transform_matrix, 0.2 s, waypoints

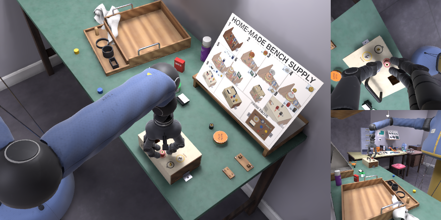R 731 -405 114, -1 0 -100, -98 20 1, 18, tips 0 -21 177, 15 20 178, -15 19 178. Base. Camera 608 -993 1159, 13 58 -80, 98 -22 0
matrix: -0.196 -0.981 -0.011 0.731 -0.981 0.196 -0.005 -0.405 0.007 0.010 -1.000 0.114; gripper: 0.018; thumb: 0.000 -0.021 0.177; index: 0.015 0.020 0.178; middle: -0.015 0.019 0.178
base: 0.000 0.000 0.000

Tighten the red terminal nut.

matrix: 0.227 -0.974 -0.008 0.731 -0.974 -0.227 -0.009 -0.404 0.007 0.009 -1.000 0.114; gripper: 0.019; index: 0.015 0.019 0.178; middle: -0.015 0.018 0.178
base: 0.000 0.000 0.001
